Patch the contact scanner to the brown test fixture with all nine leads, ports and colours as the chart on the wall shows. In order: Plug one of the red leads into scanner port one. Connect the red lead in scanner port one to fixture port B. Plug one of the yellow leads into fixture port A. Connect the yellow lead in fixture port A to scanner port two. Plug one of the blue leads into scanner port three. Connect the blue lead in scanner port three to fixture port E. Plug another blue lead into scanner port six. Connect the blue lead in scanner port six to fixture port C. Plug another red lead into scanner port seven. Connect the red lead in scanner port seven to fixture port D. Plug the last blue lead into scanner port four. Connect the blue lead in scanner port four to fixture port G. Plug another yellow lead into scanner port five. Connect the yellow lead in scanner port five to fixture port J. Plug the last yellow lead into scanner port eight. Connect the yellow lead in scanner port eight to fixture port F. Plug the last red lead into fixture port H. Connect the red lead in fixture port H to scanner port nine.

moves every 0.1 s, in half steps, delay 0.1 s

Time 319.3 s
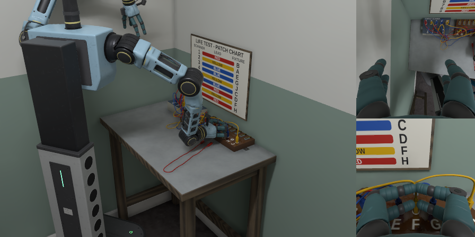C526 R553698637584503555555500416000t519495607i519505607m481509609r481491609e510623586 L444592696509596527559517421112t519566631i519434631m481434631r481566631e365532662

hold
hold
R498500498
R498500498500500500500e493508478
Re486512463
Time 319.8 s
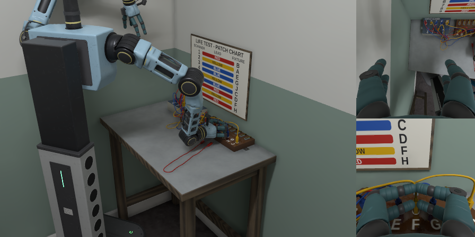C526 R553698637584503555555500416000t519495607i519505607m481509609r481491609e510623586 L444591696509596527559517421112t519566631i519434631m481434631r481566631e365532661

Re482516453
Re478520453
Re476522453
Re472522453
Re467524452
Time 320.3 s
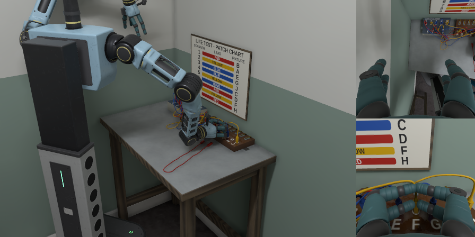C526 R553698637584503555555500416000t519495607i519505607m481509609r481491609e507626578 L444591696509596527559517421112t519566631i519434631m481434631r481566631e365531661

Re462528452
Re458532452
R498500498e450534453
Re444538455
Re434542457
